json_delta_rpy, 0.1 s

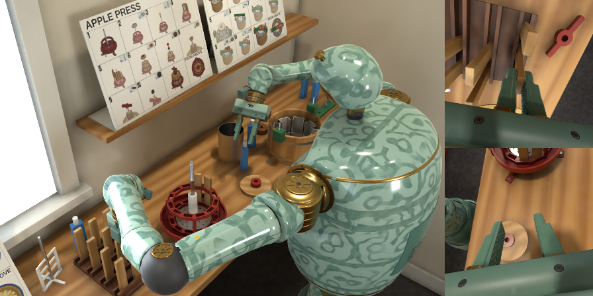R 442 -86 184, -17 63 -75, 96 27 1, 41. L 407 423 120, -1 0 -100, -100 0 1, 9. Base. Camera -287 916 1057, 51 -63 -59, -77 -63 1

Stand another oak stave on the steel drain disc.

{"left": {"position": {"x": -4.1, "y": -2.2, "z": 17.0}, "grip": 0.00}}
